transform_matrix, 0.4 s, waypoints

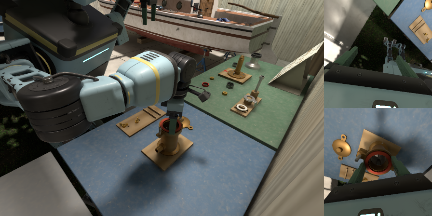R 525 -122 138, 0 0 -100, 20 -98 0, 74. L 253 350 367, 0 0 -100, 0 -100 0, 110. Base. Camera 604 -567 536, -21 77 -60, 95 30 5
right matrix: 0.980 0.200 -0.004 0.525 0.200 -0.980 0.003 -0.122 -0.004 -0.004 -1.000 0.138; gripper: 0.074
left matrix: 1.000 0.000 0.000 0.253 0.000 -1.000 0.000 0.350 0.000 0.000 -1.000 0.367; gripper: 0.110
base: 0.000 0.000 0.000

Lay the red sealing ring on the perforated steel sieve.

right matrix: 0.980 0.200 -0.005 0.525 0.200 -0.980 0.004 -0.122 -0.004 -0.005 -1.000 0.139; gripper: 0.086
